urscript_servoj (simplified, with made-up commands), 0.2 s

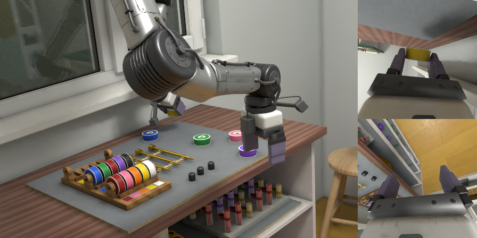R joints 23 29 -74 95 31 -76 26, 329 -117 147, 0 0 -100, 64 -77 0, 94. L joints -23 48 -73 90 -29 -83 -14, -25 420 86, 25 66 -71, -93 37 1, 53. Torso joints 697. Camera 453 -1286 628, -25 92 -31, 97 23 -10
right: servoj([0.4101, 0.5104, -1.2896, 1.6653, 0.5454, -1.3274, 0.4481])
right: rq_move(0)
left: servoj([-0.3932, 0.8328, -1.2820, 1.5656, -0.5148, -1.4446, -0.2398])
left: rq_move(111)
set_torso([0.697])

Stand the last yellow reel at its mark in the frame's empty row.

right: servoj([0.4100, 0.5089, -1.2900, 1.6632, 0.5448, -1.3268, 0.4480])
left: servoj([-0.3937, 0.8359, -1.3341, 1.6652, -0.4797, -1.4002, -0.2692])
left: rq_move(127)
